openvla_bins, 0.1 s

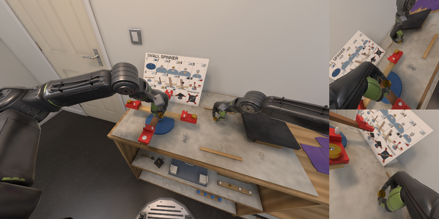R 283 45 606, 0 72 69, -21 -68 71, 9, tips 16 29 124, 16 63 125, 6 44 66, -10 40 58, -21 40 52. L -20 18 466, -1 73 69, -68 50 -54, 8, tips 16 -31 124, 16 -64 126, 6 -45 63, -10 -43 56, -22 -42 51. Base. Head 3 44. Camera 515, 0 -72 -69

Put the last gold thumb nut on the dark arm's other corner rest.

128 128 128 128 128 128 0 128 128 128 128 128 128 128 128 127 128 129 127 128 128 128 128 128 128 128 128 128 0 128 128 128 128 128 128 128 128 128 128 128 128 128 128 128 128 128 128 128 128
